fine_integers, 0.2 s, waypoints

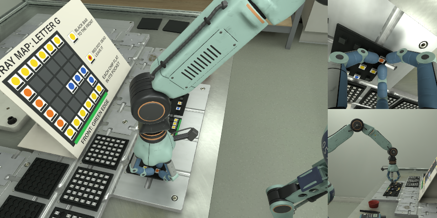R 549 66 11, 0 0 -100, 27 96 0, 16, tips 0 -16 133, 14 8 133, -14 8 132. Base. Camera 508 445 606, 3 -71 -70, -100 1 -5
54862,6575,1142,4313,31083,5,1558,0,-1583,13311,1375,804,13308,-1359,767,13232,0,0,0

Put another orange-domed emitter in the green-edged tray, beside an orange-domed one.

54868,6573,1109,4312,31083,4,1319,0,-1280,13261,1129,660,13256,-1165,671,13229,2,0,0
